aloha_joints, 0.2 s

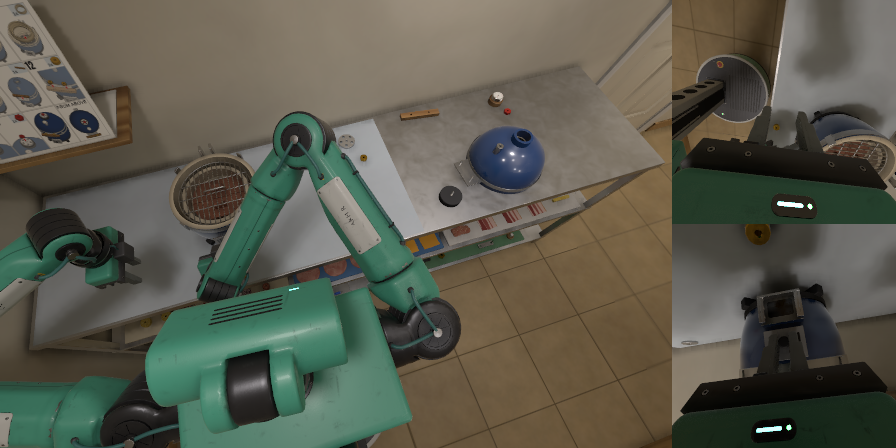R joints 113 -15 -113 118 -121 90 138, 431 131 122, 77 0 -64, 0 100 0, 14. L joints 123 73 -99 135 -68 99 -26, 370 310 252, 0 0 -100, 100 1 0, 35. Torso joints 577. Base. Camera 45 -76 940, 40 -11 -91, -29 -96 -1
[2.140, 1.266, -1.730, 2.363, -1.179, 1.724, -0.453, 0.32, 1.966, -0.254, -1.978, 2.054, -2.111, 1.565, 2.407, 0.13, 0.577, 0.000, 0.000, 0.000]

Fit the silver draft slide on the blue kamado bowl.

[2.140, 1.266, -1.730, 2.363, -1.179, 1.724, -0.453, 0.32, 1.957, -0.241, -1.992, 2.051, -2.127, 1.544, 2.396, 0.00, 0.577, 0.000, 0.000, 0.000]
